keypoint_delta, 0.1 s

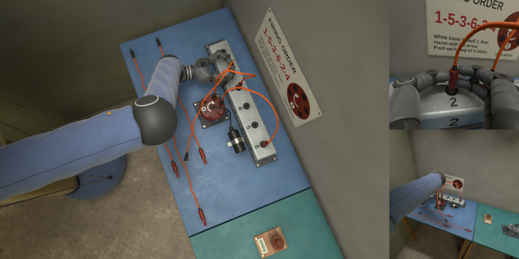R 168 1023 464, 98 7 19, 19 -5 -98, 11, tips 0 -19 158, 15 16 158, -15 15 160. Base. Camera 1121, 0 98 18, 100 0 0

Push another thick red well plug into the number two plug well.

R499515498502500490498501512t500520487i500484492m500482490 B500500500
